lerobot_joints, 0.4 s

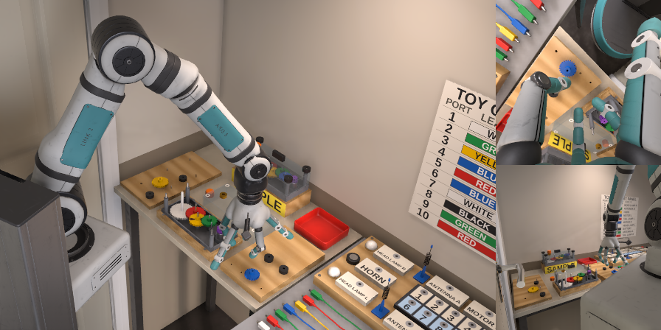R joints 42 20 123 0 37 -102, 381 -289 902, 0 0 -100, 50 87 0, 49, tips 0 -33 146, 111 -36 131, 19 26 147, -19 27 146, -109 -36 132. Torso joints 667. Base. Camera -641 -737 1928, 75 34 -58, 45 -89 7
{"j1.pos": 41.9, "j2.pos": 19.7, "j3.pos": 123.3, "j4.pos": -0.3, "j5.pos": 36.9, "j6.pos": -101.9, "grip.pos": 31, "thumb_x.pos": 0.0, "thumb_y.pos": -32.7, "thumb_z.pos": 146.5, "index_x.pos": 111.0, "index_y.pos": -36.0, "index_z.pos": 131.0, "middle_x.pos": 19.0, "middle_y.pos": 26.4, "middle_z.pos": 146.5, "ring_x.pos": -19.1, "ring_y.pos": 26.6, "ring_z.pos": 146.1, "little_x.pos": -109.4, "little_y.pos": -35.5, "little_z.pos": 132.4, "t1.pos": 666.7, "forward.pos": 0.0, "left.pos": 0.0, "turn_left.pos": 0.0}

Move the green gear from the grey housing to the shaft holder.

{"j1.pos": 30.2, "j2.pos": 16.8, "j3.pos": 124.6, "j4.pos": 0.1, "j5.pos": 38.4, "j6.pos": -54.8, "grip.pos": 31, "thumb_x.pos": 0.0, "thumb_y.pos": -33.0, "thumb_z.pos": 146.4, "index_x.pos": 113.4, "index_y.pos": -36.6, "index_z.pos": 128.5, "middle_x.pos": 18.5, "middle_y.pos": 25.9, "middle_z.pos": 146.5, "ring_x.pos": -19.2, "ring_y.pos": 26.6, "ring_z.pos": 146.1, "little_x.pos": -111.7, "little_y.pos": -36.4, "little_z.pos": 130.2, "t1.pos": 666.7, "forward.pos": 0.0, "left.pos": 0.0, "turn_left.pos": 0.0}
